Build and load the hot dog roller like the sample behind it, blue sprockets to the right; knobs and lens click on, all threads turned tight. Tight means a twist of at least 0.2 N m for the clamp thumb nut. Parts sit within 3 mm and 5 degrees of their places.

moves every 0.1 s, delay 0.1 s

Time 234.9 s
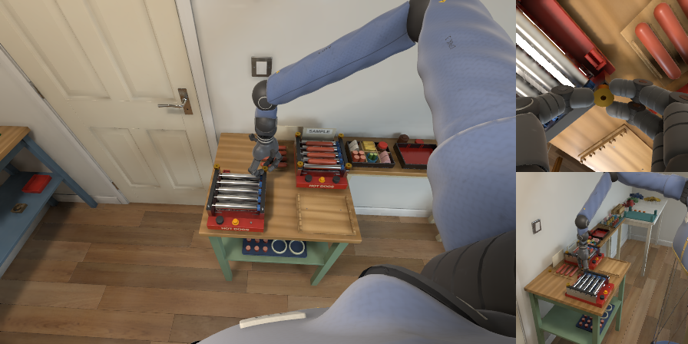C552 R507693405500600500577500564015t500480658i515518660m485516659e591541384 E481551

R499498499500550500500t500507496i500493497m500495498e509516498
R499498500501550500500
R499498500501550500500
R499498500500550500500t500507497e506513499
R499498500500550500500
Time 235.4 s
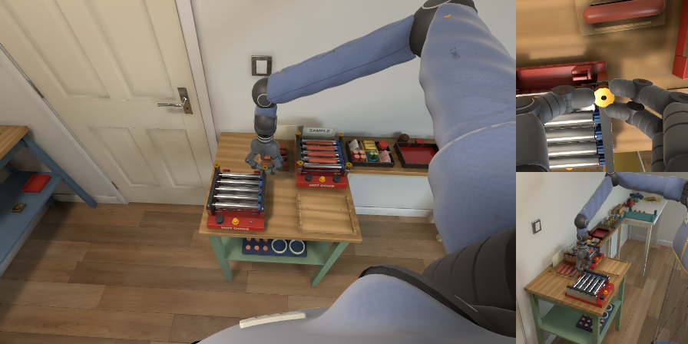C552 R507692405500600500595500469013t500481658i515517660m485515659e596548383 E481551

R499498500501550500500
R500498500501550500500
R500498499500542500500e505511498
R500498499500523500500
hold
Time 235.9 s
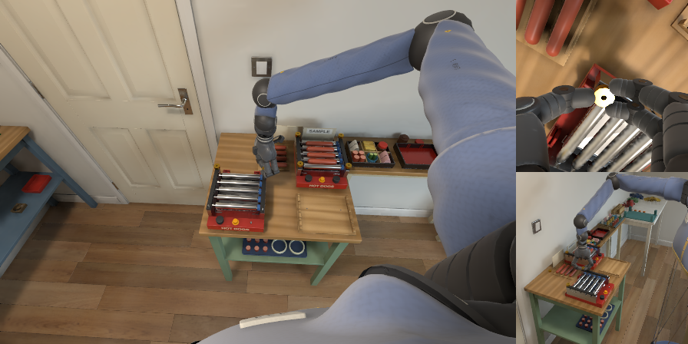C552 R507693406500600500541500409013t500481658i515517660m485515659e599556382 E481551

hold
R499498499500506500500
R499498499500514500500t500511494i500490495m500492496
R499498499500521500500t500515491i500487493m500489494
R500498499501526500500i500486493
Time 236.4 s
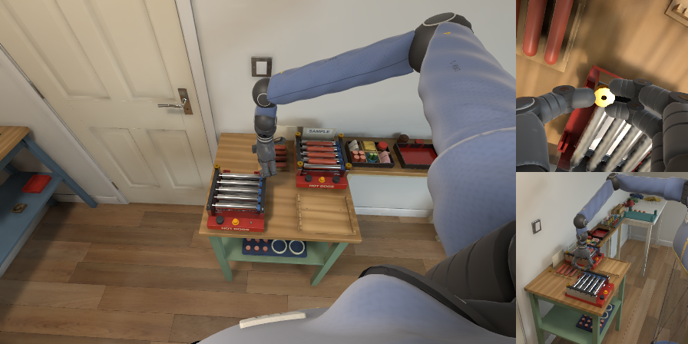C552 R507693406500600500530500405012t500481658i515517660m485515659e600557382 E481551

R500497499501528500500t500516491i500485493m500488494e502506499
R500497499500528500500
R499497499500528500500i500486493
R500497499500528500500
R500498499500528500500
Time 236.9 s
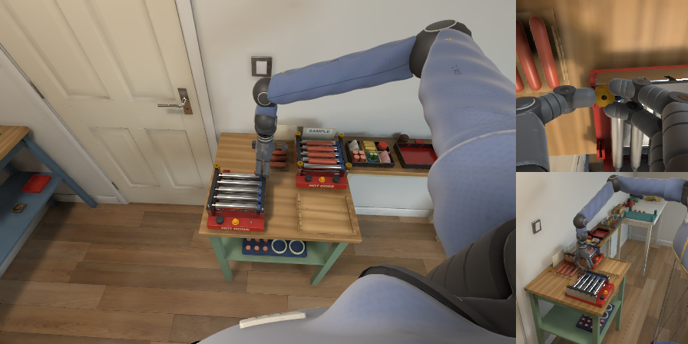C552 R507692406500600500480500402011t500482658i515517660m485514659e601560381 E481551

R499498499501528500500e501507499
R500497499501528500500
R500497499500528500500
R500498499500528500500
R500498499500528500500e501505499
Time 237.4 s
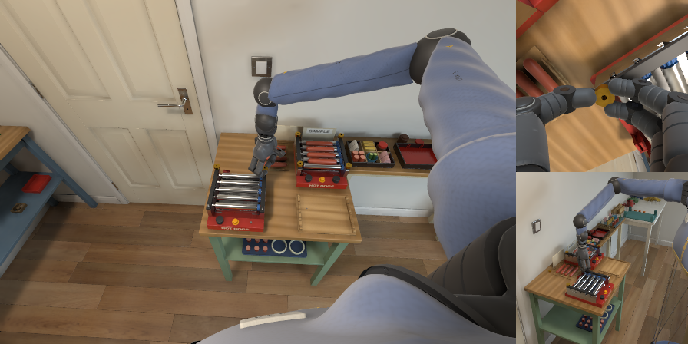C552 R508692406500600500430500428011t500482658i515517660m485514659e603563380 E481551

R500497499500528500500
R499497499501528500500
R500497499501528500500
R500497499500528500500
R500498499500528500500
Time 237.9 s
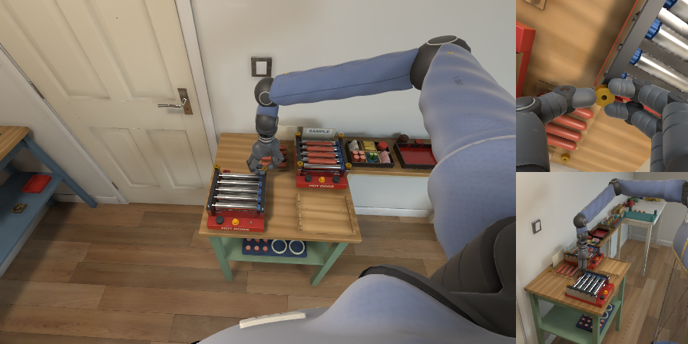C552 R508693406499600500405500467011t500482658i515517660m485514659e604567379 E481551

R500498499500528499500e499504500
R500497499500528499500
R499497499500529500500
R500497499500529500500
R500497498500528500500e501503499
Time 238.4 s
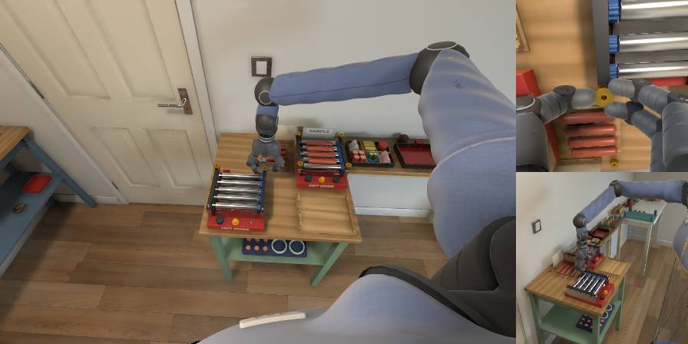C552 R508692406500600500403500524011t500482658i515517660m485514659e605569379 E481551

R499498499501528500500e497493502
R499498499501528500500e498491502
R500497498500529500500
R500497499500528500500
R500498499500521500500
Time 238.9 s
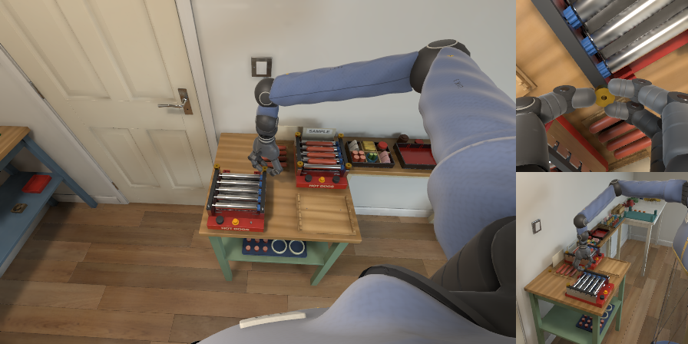C552 R508693406500600500427500569011t500482659i515516660m485514659e605568379 E481551

R500498499500496500500
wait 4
Rt500512493i500490495m500491495
Rt500504498i500496499m500497499
Rt500499500i500501500m500501500
Rt500498500i500502500m500502500
Rt500497499i500503499m500503499
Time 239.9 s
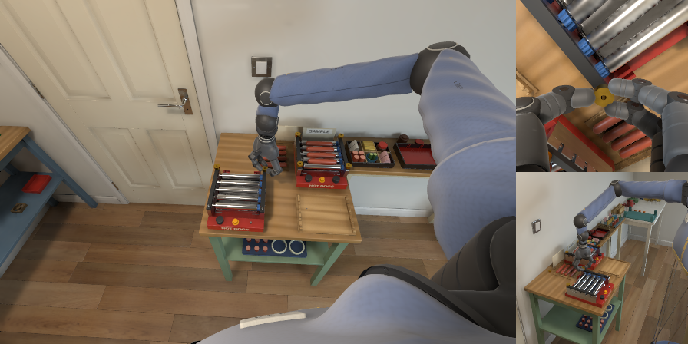C552 R508693406500600500428500570014t500480659i515517661m485515660e605569379 E481551

Rt500496499i500504499m500504499
Rt500494500i500507499m500508500
Rt500496500i500506500
Rt500498500i500504500
R499499498i500500501
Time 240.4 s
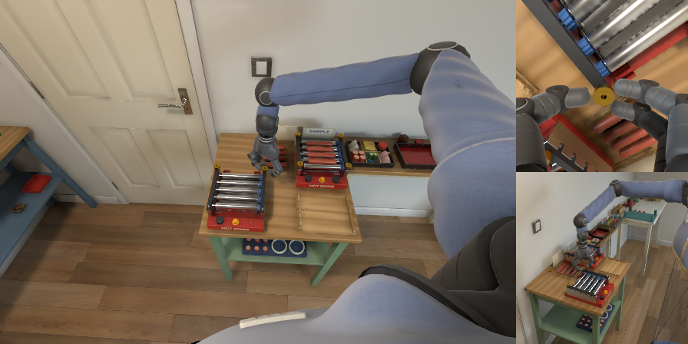C552 R508693406500600500428500570027t500474659i515524660m485522659e605569379 E481551

R499498498t500501500i500499500
R499490499
R501482501e501488501
R505479510e502475502
R508480520e499474503
R510486526e501484501
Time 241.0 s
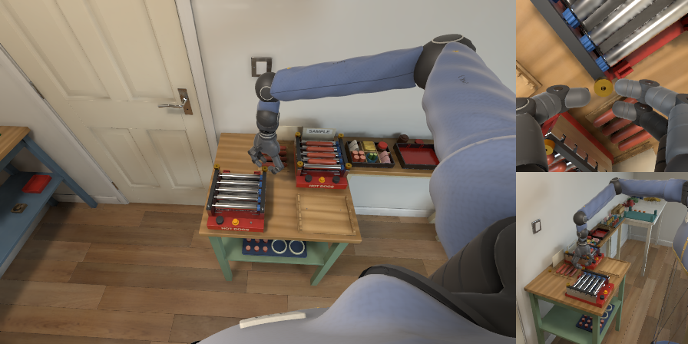C552 R509687407500600500428500569027t500475658i515524660m485524660e606564379 E481551

R510493525
R508500518
R505502511
R502501505
R500499500
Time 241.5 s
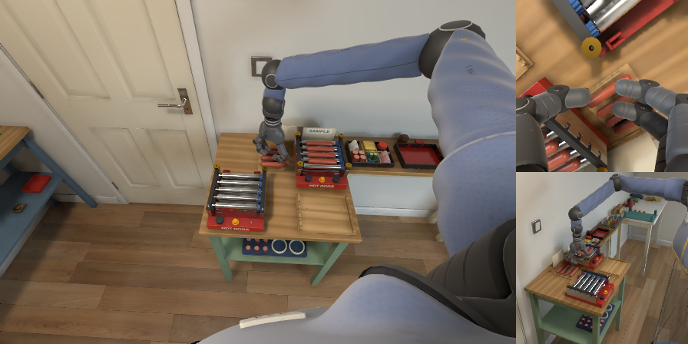C552 R514685419500600500428500569027t500475658i515524660m485524660e606559379 E481551

hold
hold
Rt500499501i500500501m500500501
Rt500492508i500508508m500508508
Rt500474518i500528518m500528518
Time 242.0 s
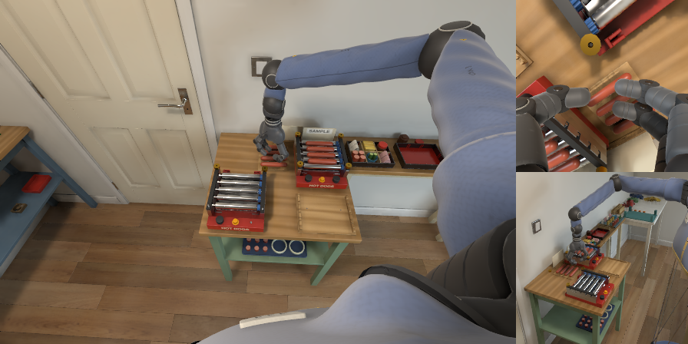C552 R514685419500600500428500569028t500475659i515524660m485524660e606559379 E481551

Rt500449519i500551519m500551519
Rt500445510i500556510m500556510
Rt500460501
Rt500480497i500519497m500519497
Ri500506498
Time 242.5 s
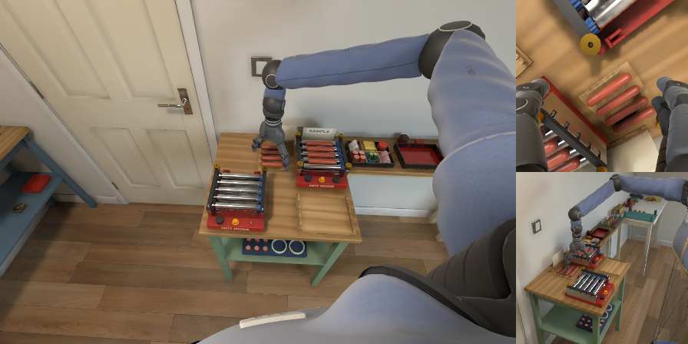C552 R514685419500600500428500569147t500415679i515585680m485585680e606559379 E481551

Rt500497499
R499497499t500503499i500497499m500497499
R499491499t500512500i500488500m500489500
R500485501500501500500m500489500
R502484507501503500500t500510500i500489500m500489500
R504487512502506501500t500508499i500490499m500489499
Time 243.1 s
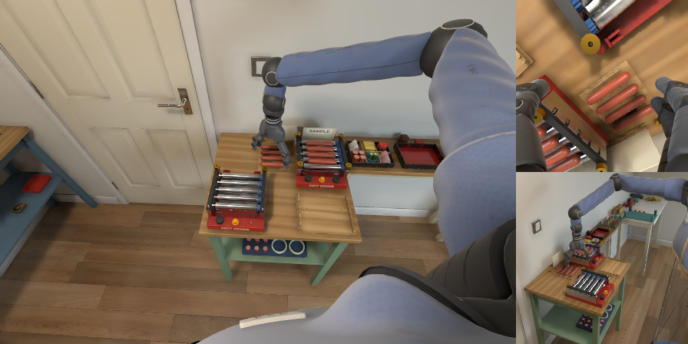C552 R514682420500600500428500570139t500418677i515580679m485580679e607558379 E481551

R505491515502508501500i500490499m500489499
R506494517502509502500t500506500i500490500m500489500
R506495518502509502500t500506500i500488500m500488500
R506496517502508501500t500507500i500488500m500487500
R505496516502508501500t500508500i500489500m500488500
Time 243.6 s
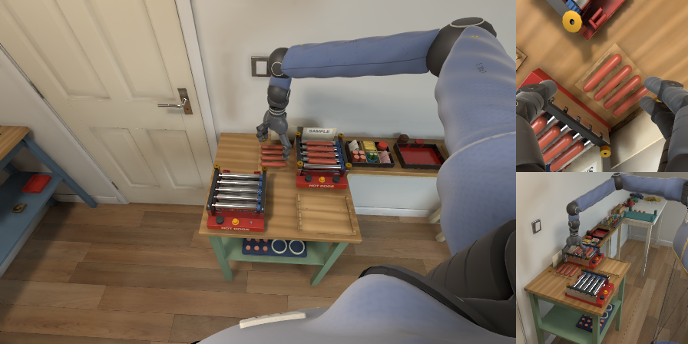C552 R517678428497600503439496579114t500428677i515565678m485564678e610557378 E481551

R504497516503508501500t500509500i500488500m500488500e502500499
R505497517503509502500t500509500i500488500m500488500e501500500
R505497518503509501500t500509500i500488500m500488500
R506498517503508501500t500509500i500488500m500488500
R505498517503508501500t500509500i500488500m500488500
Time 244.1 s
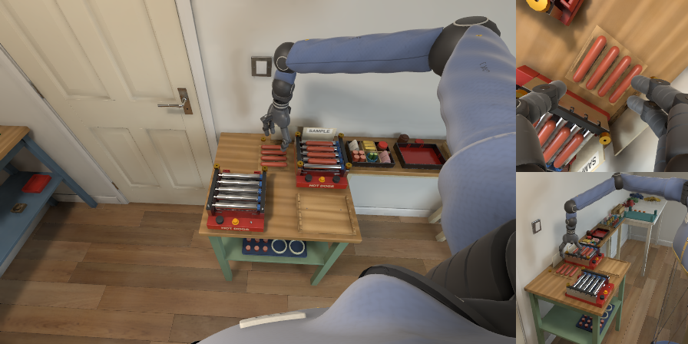C552 R520677438496600508452491587083t500441677i515547678m485545678e610557377 E481551

R506497517503509501500t500510500i500488500m500488500
R505498517503509501500t500512500i500488500m500488500
R505499517503509501500t500512500i500488500m500488500
R505499516503508501500t500512500i500488500m500488500
R506499517503508501500t500512500i500488500m500489500
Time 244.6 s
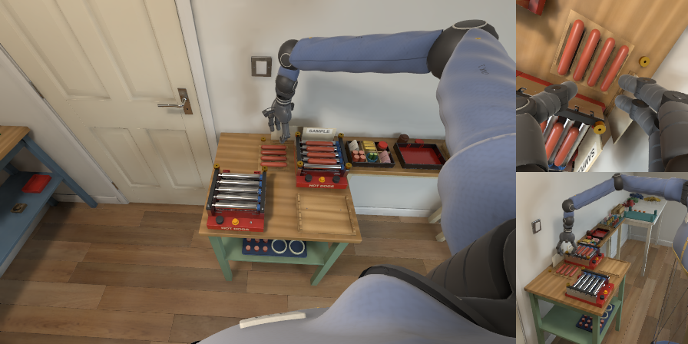C552 R524677448496599513467487593049t500457677i515529678m485528678e611558377 E481551

R505499517503509501500t500512500i500494500m500495500
R505499517503509500500t500513500i500495500m500496500
R505499517503508500500t500513500e493501503
R505499517503508500500t500504499i500495499m500495499
R505499517504509500500t500513495i500488496m500488496
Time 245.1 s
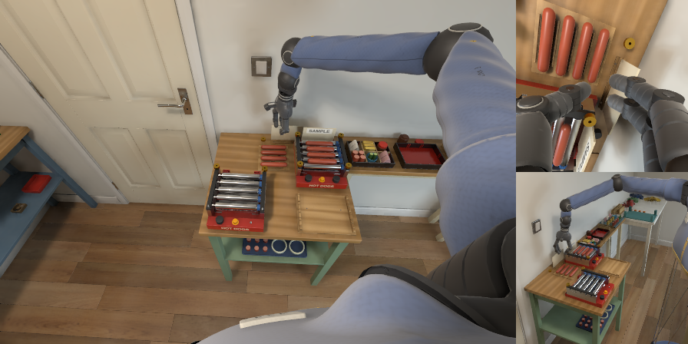C552 R527678458497598518482482597020t500476677i515518678m485518678e609560378 E481551

R505501516504509500500t500504499i500498499m500498499
R505500517503509500500t500511497i500494498m500495498
R505500517503509500500t500497502i500507502m500507502
R505500517503508500500
R504502514503507500500i500506502
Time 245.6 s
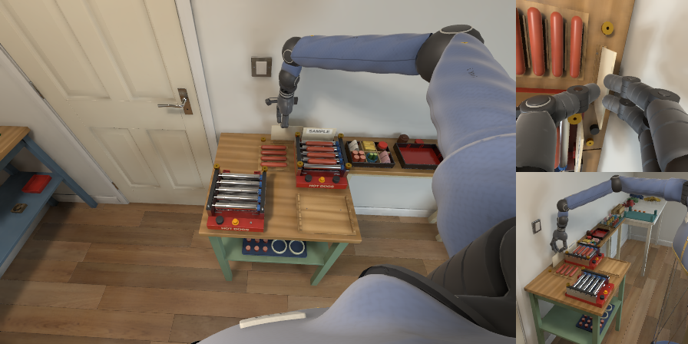C552 R530679468500597523498477597003t500486674i515511676m485512676e606561379 E481551

R503503511503506500500t500498501
Rt500499501
R501499500
R500498499
hold
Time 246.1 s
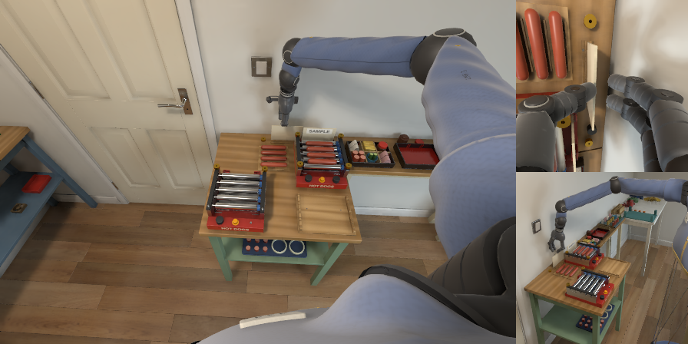C552 R532680473502597526506474596014t500481677i515517678m485517678e604563379 E481551

R499499498
R498502498
R497506497
R497508497
R497507498
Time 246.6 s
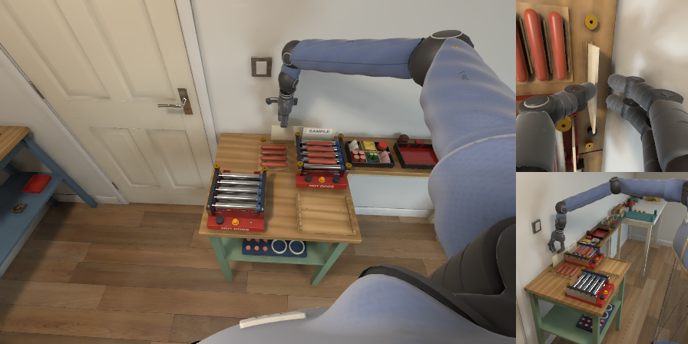C552 R531683473502597526506474596014t500481677i515517678m485517678e604564380 E481551

R498506498e494503502
R499507498
R499508498
R499508498
R499507499
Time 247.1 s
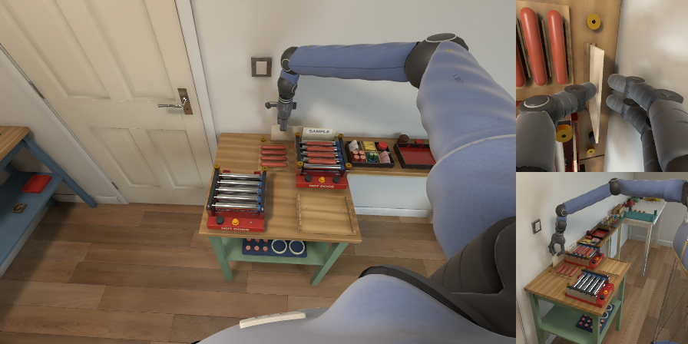C552 R531687473502597526506474596014t500481677i515517678m485517678e603566380 E481551

R499506499
R499503498
R499500498
hold
hold
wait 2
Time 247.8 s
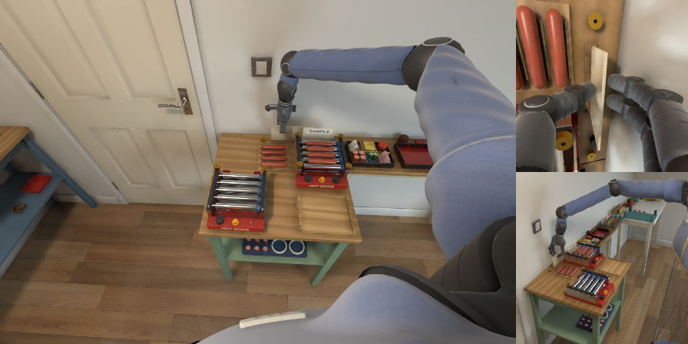C552 R531690473502597526506474596014t500481677i515517678m485517678e602568380 E481551

hold
R500497499
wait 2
R499498498
hold
Rt500505500i500495500m500496500
hold
Rt500505500i500495500m500496500
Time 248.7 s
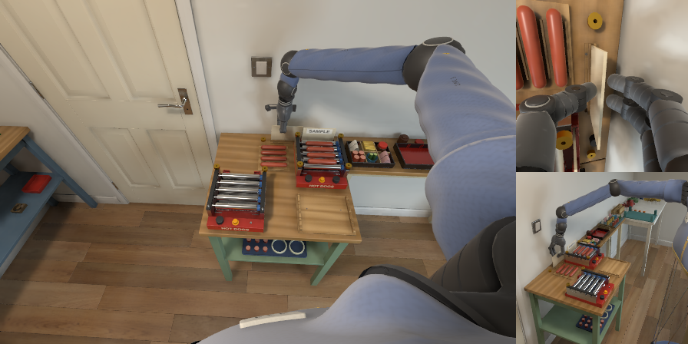C552 R531690473502597526506474596011t500483677i515515678m485516678e602568380 E481551

Rt500505500i500495500m500495500
Rt500505500i500495500
Rt500503500i500494500m500495500
Rt500504498i500496498m500497499
Rt500513494i500490495m500491496
Rt500522488i500484491m500485492
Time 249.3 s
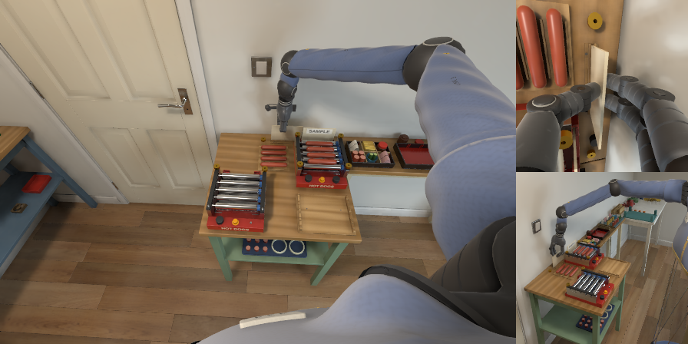C552 R531690473502597526506474596001t500487677i515510679m485511678e602567380 E481551

Rt500524487i500482491m500483492
R499492499i500482491
R499482499500499500500
R496475492499490500500
R489475481498475499500e511485497
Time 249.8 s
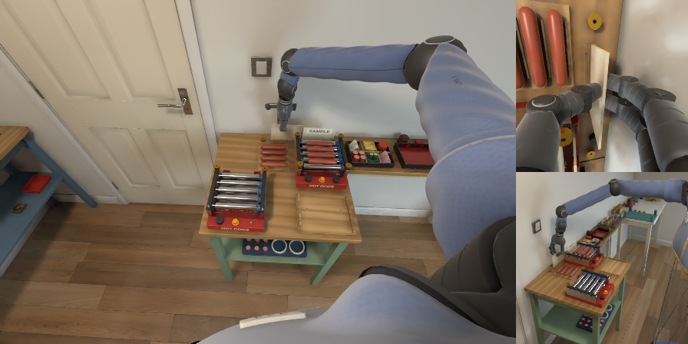C552 R531687473502597526506474596000t500489676i515510678m485510677e603566379 E481551

R485480472498463498500e512483497
R481483468498456498500e511484497
R480488466497453498500e507489498
R479490467497452497500e502489499
R478491467498451497500e497487501
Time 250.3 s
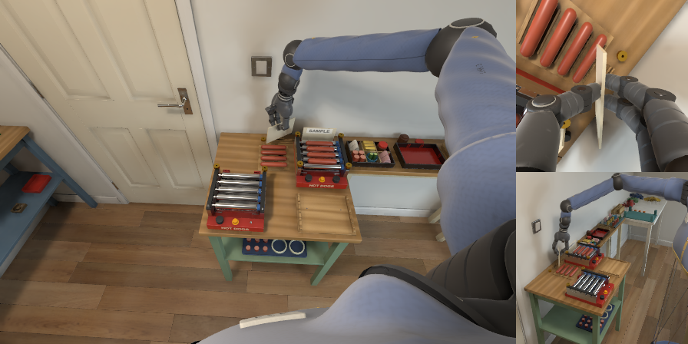C552 R523678460490598520445478580000t500489676i515509677m485510677e610557378 E481551

R478492466499451497500e494487503
R478490466499452497500e490484506
R479494465499452497500e486487506
R478491467500452497500e485486507
R479493466501452497500e481485507
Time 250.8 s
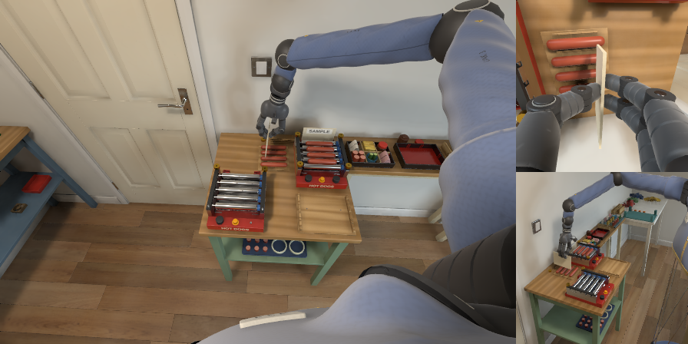C552 R511675442484599506402483507000t500489676i515509677m485510677e607549379 E481551

R477493466502452498500
R478494466502452498500
R478494466502452498500e477485507
R479495467502453499500e477483506
R480496468502456499500
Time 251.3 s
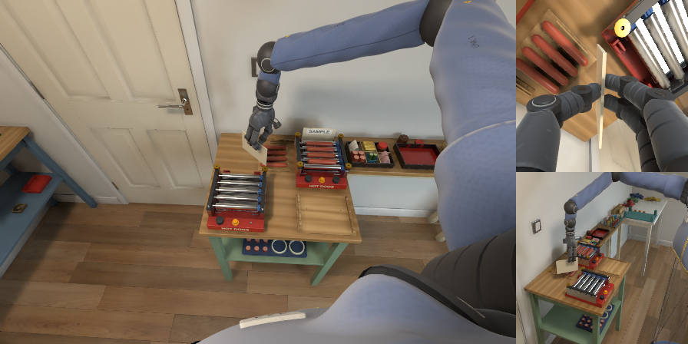C552 R500673424487599497432489427000t500489676i515509677m485510677e598541382 E481551

R482496472502461500500
R486498478502469500500
R491500485501479501500
R494500490500488501500
R497499495500495500500
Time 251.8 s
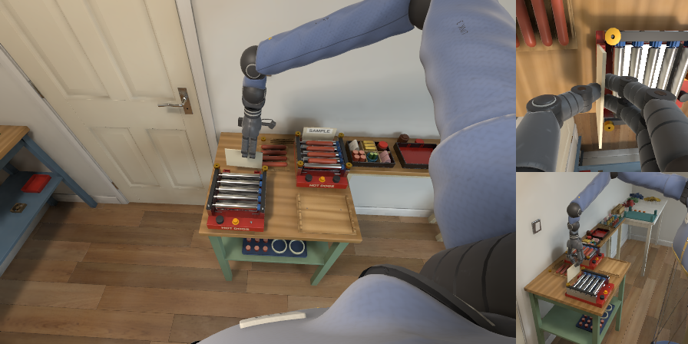C552 R492671412491599494486493401000t500489676i515509677m485510677e590534384 E481551

Ri500484493m500483492
hold
hold
R498502499498502503500
R497505499495503506500e509512499
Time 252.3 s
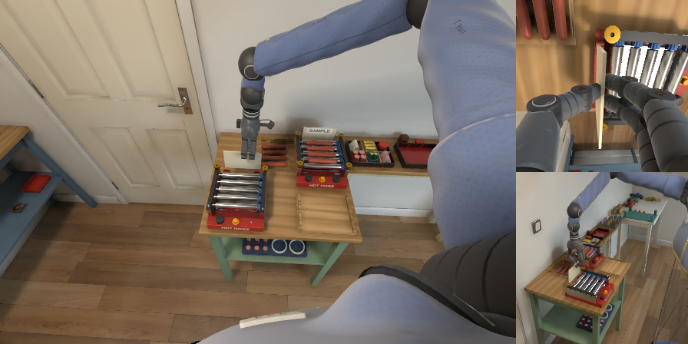C552 R491672411491599493494493400000t500489676i515509677m485510677e588534384 E481551

R498507499496502505500
R498506499
R499507497
R499505498
R501504498
